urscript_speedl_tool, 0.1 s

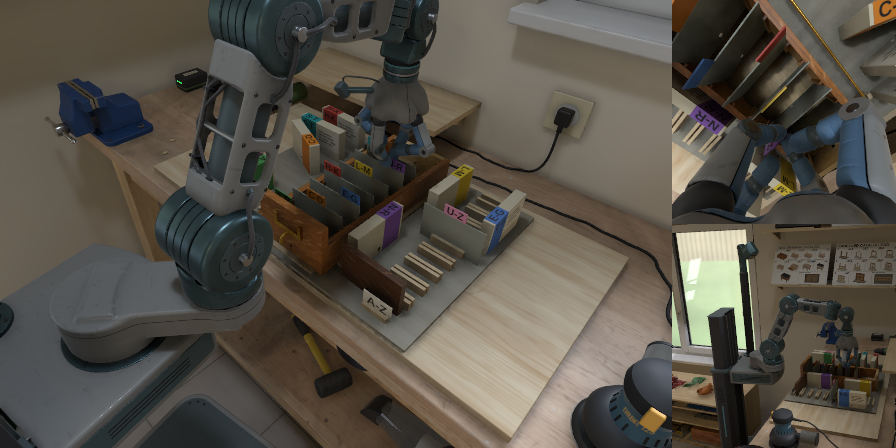R 110 467 739, -1 100 2, 69 0 73, 0, tips 0 -9 156, 21 0 124, 0 7 156, -21 0 124. Base. Camera 604, 1 65 76, 100 -2 0

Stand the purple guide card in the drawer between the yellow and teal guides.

speedl(in_tool([0.005, 0.001, 0.011, 0.00, 0.00, 0.00]), a=5)
rq_move(255)
set_thumb([0.000, 0.000, 0.000])
set_index([0.000, 0.000, 0.000])
set_middle([0.000, 0.000, 0.000])
set_ring([0.000, 0.000, 0.000])
set_base([0.000, 0.000, 0.00])
